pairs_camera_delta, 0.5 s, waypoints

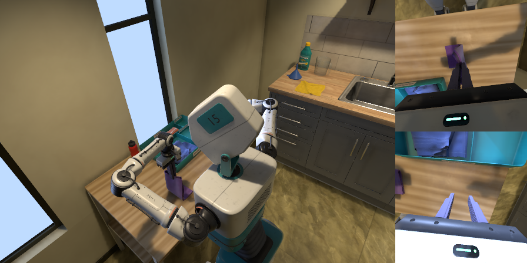R 106 62 1513, 3 81 59, 66 -46 60, 44. L -131 236 1269, 8 78 62, -63 52 -58, 5. Base. Camera 1132, -7 -78 -62

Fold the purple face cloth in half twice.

R: position x=-1 y=+0 z=+0 rotation rx=+0.2 ry=+0.1 rz=-0.1 | L: position x=+1 y=-3 z=-1 rotation rx=+0.0 ry=+0.0 rz=+0.0 grip=-5 | base forward=+0 left=+0 turn_left=+0.0
